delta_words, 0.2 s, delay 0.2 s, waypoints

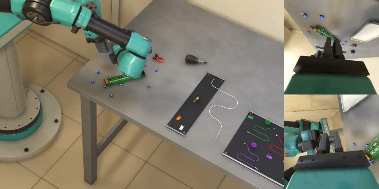R -11 1297 1356, -32 42 85, 35 89 -30, 15. L -63 1319 1377, 34 89 -29, 54 7 84, 8. Camera 1416, 5 75 65, 100 -7 0

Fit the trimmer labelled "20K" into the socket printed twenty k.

R left 3 down 4 away 1 tipaway 0 open 1 L right 1 tipaway 0 close 2
